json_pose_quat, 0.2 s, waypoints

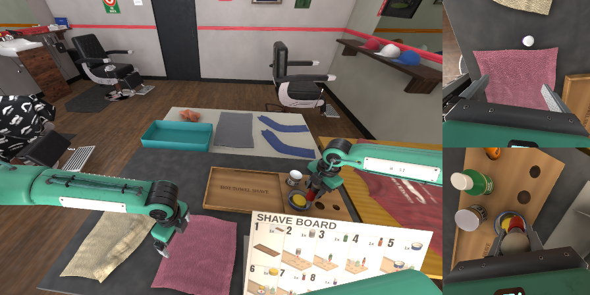R 463 -441 127, 0 0 -100, -96 -28 0, 41. L 387 90 118, -1 0 -100, 85 -53 -1, 110. Base. Head -9 41. Camera 138 -16 698, 74 -12 -66, -16 -99 0
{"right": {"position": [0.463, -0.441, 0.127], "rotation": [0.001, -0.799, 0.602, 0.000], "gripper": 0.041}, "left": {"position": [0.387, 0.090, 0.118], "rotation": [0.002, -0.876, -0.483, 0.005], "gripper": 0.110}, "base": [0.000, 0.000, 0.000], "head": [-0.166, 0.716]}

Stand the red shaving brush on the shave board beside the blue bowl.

{"right": {"position": [0.452, -0.484, 0.114], "rotation": [0.000, -0.799, 0.602, -0.001], "gripper": 0.031}, "head": [-0.165, 0.716]}
